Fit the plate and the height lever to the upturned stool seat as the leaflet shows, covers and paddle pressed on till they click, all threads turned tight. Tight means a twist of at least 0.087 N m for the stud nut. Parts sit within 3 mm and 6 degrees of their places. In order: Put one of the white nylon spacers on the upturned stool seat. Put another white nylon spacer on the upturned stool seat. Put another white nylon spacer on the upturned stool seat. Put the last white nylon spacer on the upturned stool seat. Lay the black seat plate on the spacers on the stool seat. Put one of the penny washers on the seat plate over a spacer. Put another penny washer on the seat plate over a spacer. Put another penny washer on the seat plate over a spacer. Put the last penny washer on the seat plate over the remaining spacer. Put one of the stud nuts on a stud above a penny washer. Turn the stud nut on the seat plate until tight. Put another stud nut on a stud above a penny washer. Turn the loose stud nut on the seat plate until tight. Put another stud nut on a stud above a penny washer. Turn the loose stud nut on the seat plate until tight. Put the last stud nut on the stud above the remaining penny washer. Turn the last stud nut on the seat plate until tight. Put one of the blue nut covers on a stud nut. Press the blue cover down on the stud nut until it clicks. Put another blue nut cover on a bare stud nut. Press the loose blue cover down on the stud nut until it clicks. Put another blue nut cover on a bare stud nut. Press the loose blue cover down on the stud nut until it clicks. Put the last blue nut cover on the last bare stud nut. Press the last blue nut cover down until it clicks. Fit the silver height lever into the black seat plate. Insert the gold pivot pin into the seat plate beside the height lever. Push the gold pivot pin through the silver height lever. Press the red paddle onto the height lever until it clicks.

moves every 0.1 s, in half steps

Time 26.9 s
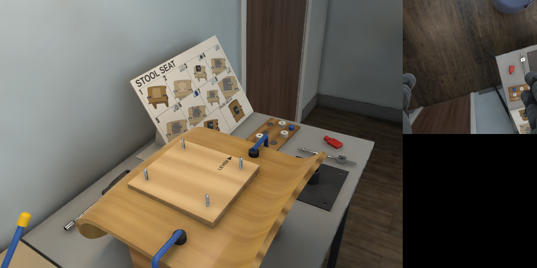C533 R662536485500600501418500443152t500408677i515590678m485590678e746445412

R499496497
B500500502
B500501508
R499498495 B501502516
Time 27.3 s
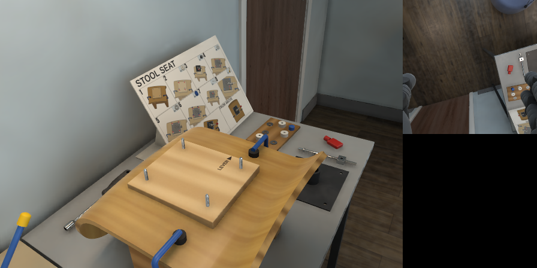C533 R660536485499600500419500442152t500408677i515590678m485590678e745445413

B501503525
B501504533
B501505540
B501505547
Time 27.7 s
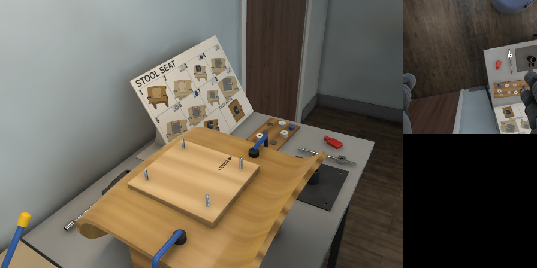C533 R635536483499600500426500433152t500408677i515590678m485590678e731445419

B501506554
B502507560
B502508566
B502508571
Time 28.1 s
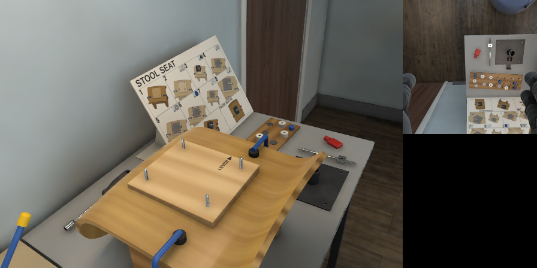C533 R596536473499600500439500421152t500408677i515590678m485590678e703445428

B502509575
R502496497 B502509578
B502509581
B502510583
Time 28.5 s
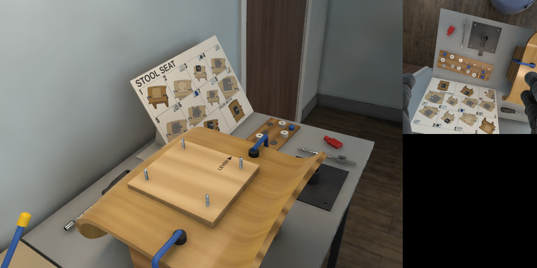C533 R550536450500600500460500409152t500408677i515590678m485590678e666445431

B502510584
B502510584
B502510582
B502510581
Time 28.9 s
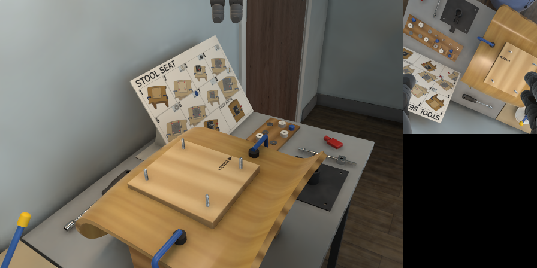C533 R509536415500600500484500401152t500408677i515590678m485590678e625444425

B501509580
B501509576
B502508572
B502508567
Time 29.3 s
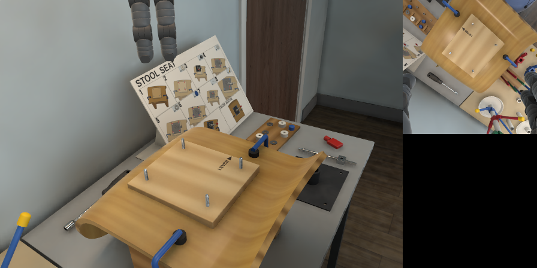C533 R481536375500600500506500400152t500408677i515590678m485590678e591444411

B502507561
B501506556
B501506549
B501505542
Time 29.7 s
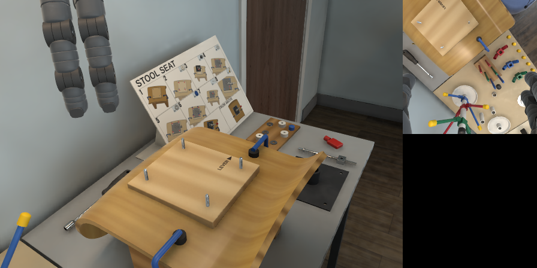C533 R466536344500600500522500402152t500408677i515590678m485590678e568444396

B501504534
B501503526
B501502518
B500501510
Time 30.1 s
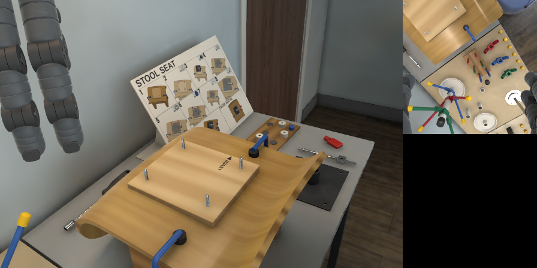C533 R461536329500600500529500404152t500408677i515590678m485590678e558445387

hold
hold
hold
hold
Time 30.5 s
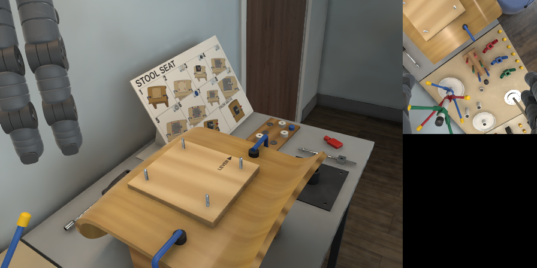C533 R461536329499600500529500404152t500408677i515590678m485590678e557445387

hold
hold
hold
hold
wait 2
